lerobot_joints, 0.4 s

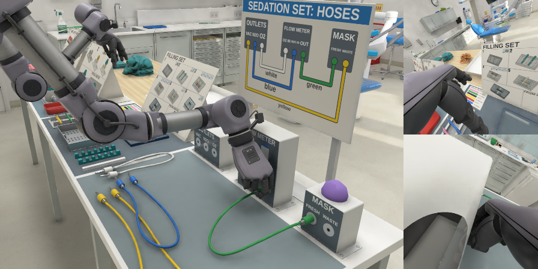R joints 24 11 63 -17 -80 100, 546 -446 930, 22 16 -96, -12 -97 -19, 9, tips 13 34 124, 22 59 125, 5 57 125, -12 43 56, -28 40 50. L joints 15 -2 116 -23 -93 43, 512 320 1139, 20 -10 -97, -66 -75 -6, 96, tips 15 12 123, 26 -105 124, 5 -106 125, -16 -106 122, -40 -102 103. Torso joints 627. Base. Camera -49 -1010 1430, 54 74 -39, 81 -59 0
{"right_j1.pos": 23.7, "right_j2.pos": 10.7, "right_j3.pos": 63.3, "right_j4.pos": -17.4, "right_j5.pos": -79.5, "right_j6.pos": 100.3, "right_grip.pos": 10, "right_thumb_x.pos": 13.0, "right_thumb_y.pos": 34.0, "right_thumb_z.pos": 123.7, "right_index_x.pos": 21.5, "right_index_y.pos": 59.1, "right_index_z.pos": 125.1, "right_middle_x.pos": 5.0, "right_middle_y.pos": 57.4, "right_middle_z.pos": 125.1, "right_ring_x.pos": -11.8, "right_ring_y.pos": 43.2, "right_ring_z.pos": 55.5, "right_little_x.pos": -27.8, "right_little_y.pos": 40.2, "right_little_z.pos": 50.5, "left_j1.pos": 15.0, "left_j2.pos": -2.1, "left_j3.pos": 115.9, "left_j4.pos": -23.4, "left_j5.pos": -93.1, "left_j6.pos": 42.8, "left_grip.pos": 100, "left_thumb_x.pos": 15.0, "left_thumb_y.pos": 12.0, "left_thumb_z.pos": 123.1, "left_index_x.pos": 25.9, "left_index_y.pos": -105.4, "left_index_z.pos": 124.4, "left_middle_x.pos": 5.0, "left_middle_y.pos": -106.2, "left_middle_z.pos": 125.3, "left_ring_x.pos": -16.1, "left_ring_y.pos": -106.4, "left_ring_z.pos": 121.7, "left_little_x.pos": -39.7, "left_little_y.pos": -102.0, "left_little_z.pos": 103.2, "t1.pos": 626.7, "forward.pos": 0.0, "left.pos": 0.0, "turn_left.pos": 0.0}

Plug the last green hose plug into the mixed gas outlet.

{"right_j1.pos": 27.4, "right_j2.pos": 10.2, "right_j3.pos": 58.6, "right_j4.pos": -17.7, "right_j5.pos": -77.0, "right_j6.pos": 100.8, "right_grip.pos": 0, "right_thumb_x.pos": 19.6, "right_thumb_y.pos": 64.5, "right_thumb_z.pos": 109.8, "right_index_x.pos": 20.5, "right_index_y.pos": 43.2, "right_index_z.pos": 118.6, "right_middle_x.pos": 5.0, "right_middle_y.pos": 42.1, "right_middle_z.pos": 117.4, "right_ring_x.pos": -11.6, "right_ring_y.pos": 43.3, "right_ring_z.pos": 55.5, "right_little_x.pos": -27.6, "right_little_y.pos": 40.3, "right_little_z.pos": 50.4, "left_j1.pos": 15.6, "left_j2.pos": -2.0, "left_j3.pos": 115.4, "left_j4.pos": -23.3, "left_j5.pos": -93.0, "left_j6.pos": 42.9, "left_grip.pos": 100, "left_thumb_x.pos": 15.0, "left_thumb_y.pos": 11.9, "left_thumb_z.pos": 123.1, "left_index_x.pos": 25.9, "left_index_y.pos": -105.4, "left_index_z.pos": 124.4, "left_middle_x.pos": 5.0, "left_middle_y.pos": -106.2, "left_middle_z.pos": 125.3, "left_ring_x.pos": -16.1, "left_ring_y.pos": -106.4, "left_ring_z.pos": 121.7, "left_little_x.pos": -39.7, "left_little_y.pos": -102.0, "left_little_z.pos": 103.2, "t1.pos": 626.8, "forward.pos": 0.1, "left.pos": 0.0, "turn_left.pos": 0.0}
